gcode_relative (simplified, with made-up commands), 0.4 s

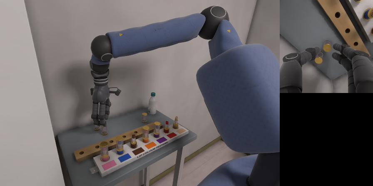R 619 149 82, 0 0 -100, -84 53 0, 35, tips 0 -29 177, 15 28 178, -15 28 178. Base. Camera -24 258 469, 85 -39 -37, -41 -91 2

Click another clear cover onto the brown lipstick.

G91 G1 X0.5 Y0.1 Z-20.6 A0.0 B0.0 C0.0 S33.7
M100 (thumb) 0.0 2.9 0.8
M100 (index) 0.0 -1.9 -0.4
M100 (middle) 0.0 -2.0 -0.4
